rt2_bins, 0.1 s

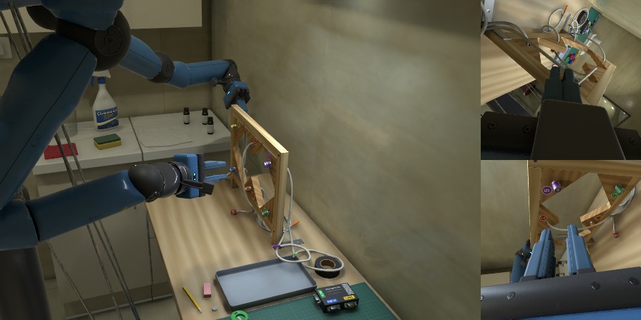R 348 -129 258, 91 33 -24, -12 -34 -93, 20. L 627 237 226, -16 -84 -52, 19 -54 82, 5. Base. Camera -72 -957 731, 45 78 -43, 87 -49 2

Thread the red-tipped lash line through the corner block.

0 128 128 128 128 128 128 202 125 150 125 132 132 144 255 128 128 128
